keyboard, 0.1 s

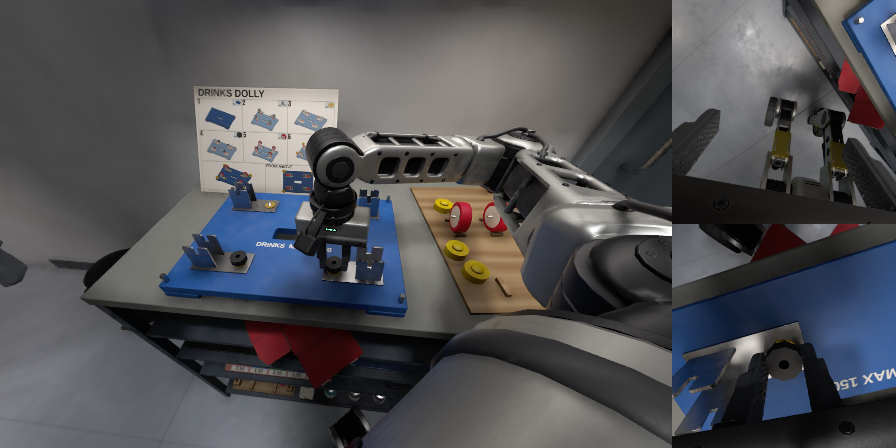R -4 336 267, 0 100 0, -99 0 16, 30. L -327 153 80, 0 100 0, 83 0 56, 110. Base. Head -34 42. Camera 1261, 0 67 74, 100 0 0

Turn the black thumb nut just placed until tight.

R> e12 x30
